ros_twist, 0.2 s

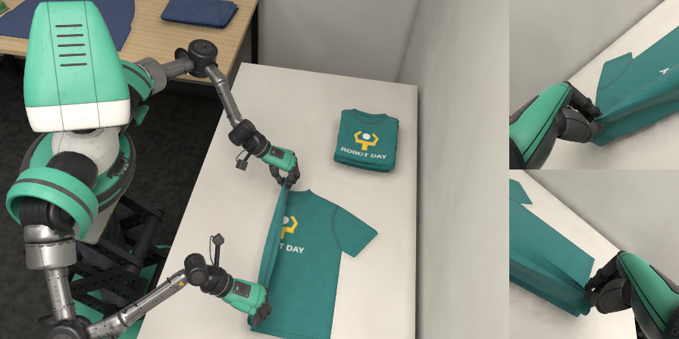R 545 -230 84, 21 0 -98, 98 1 21, 0, tips 15 35 125, 22 50 126, 2 49 125, -12 47 122, -28 49 109. L 544 184 84, 20 -1 -98, -98 1 -20, 0, tips 16 -36 125, 22 -51 126, 4 -52 126, -12 -47 122, -27 -49 109. Base. Camera 656 -787 1268, -14 64 -75, 98 21 0

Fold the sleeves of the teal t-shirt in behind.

right_twist: {linear: {x: -0.058, y: -0.001, z: -0.054}, angular: {x: 0.00, y: -0.19, z: 0.00}}
right_gripper: {position: 0.000}
right_thumb: {thumb_x: 0.000, thumb_y: 0.000, thumb_z: 0.000}
right_index: {index_x: 0.000, index_y: 0.000, index_z: 0.000}
right_middle: {middle_x: 0.000, middle_y: 0.000, middle_z: 0.000}
right_ring: {ring_x: 0.000, ring_y: 0.000, ring_z: 0.000}
right_little: {little_x: 0.000, little_y: 0.000, little_z: 0.000}
left_twist: {linear: {x: -0.054, y: 0.001, z: -0.056}, angular: {x: -0.03, y: -0.23, z: 0.00}}
left_gripper: {position: 0.000}
left_thumb: {thumb_x: 0.000, thumb_y: 0.000, thumb_z: 0.000}
left_index: {index_x: 0.000, index_y: 0.000, index_z: 0.000}
left_middle: {middle_x: 0.000, middle_y: 0.000, middle_z: 0.000}
left_ring: {ring_x: 0.000, ring_y: 0.000, ring_z: 0.000}
left_little: {little_x: 0.000, little_y: 0.000, little_z: 0.000}
cmd_vel: {linear: {x: 0.000, y: 0.000}, angular: {z: 0.00}}
